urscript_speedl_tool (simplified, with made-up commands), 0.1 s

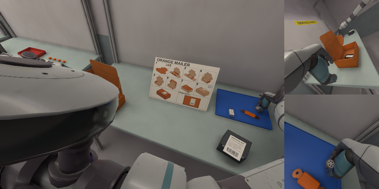R 770 748 597, 0 100 1, 55 -1 83, 37, tips 21 27 153, 30 84 155, 6 83 155. L -558 607 792, 42 91 2, -91 42 -4, 44, tips 21 -25 153, 30 -90 154, 6 -90 154. Base. Camera 772, -2 71 71, 100 3 0

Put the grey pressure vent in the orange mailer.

right: speedl(in_tool([0.005, 0.002, -0.061, 0.00, 0.00, 0.00]), a=5)
right: rq_move(212)
right: set_thumb([0.000, 0.021, -0.010])
right: set_index([0.000, 0.000, 0.000])
right: set_middle([0.000, 0.000, 0.000])
left: speedl(in_tool([0.000, 0.000, 0.000, 0.00, 0.00, 0.00]), a=5)
left: rq_move(160)
left: set_thumb([0.000, 0.000, 0.000])
left: set_index([0.000, 0.000, 0.000])
left: set_middle([0.000, 0.000, 0.000])
set_base([0.000, 0.000, 0.00])
